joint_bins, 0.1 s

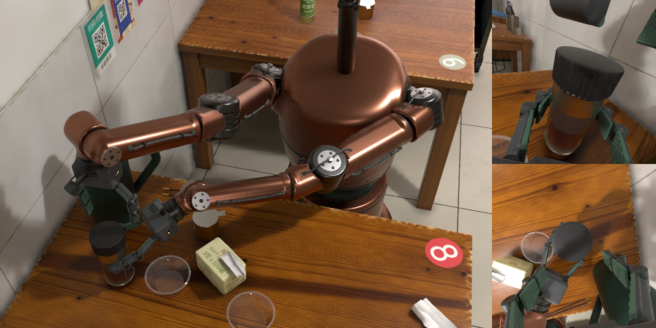R joints 132 28 105 32 -105 -109 146, 757 -472 969, 1 0 -100, 1 -100 0, 110. L joints 114 -11 -56 28 -145 28 40, 796 -480 843, 70 -65 -30, -68 -73 0, 77. Torso joints 118. Camera 1529 129 2045, -67 -21 -71, -27 96 -3

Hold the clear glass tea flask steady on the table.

128 128 128 128 128 128 128 203 128 128 128 128 128 128 128 125 128
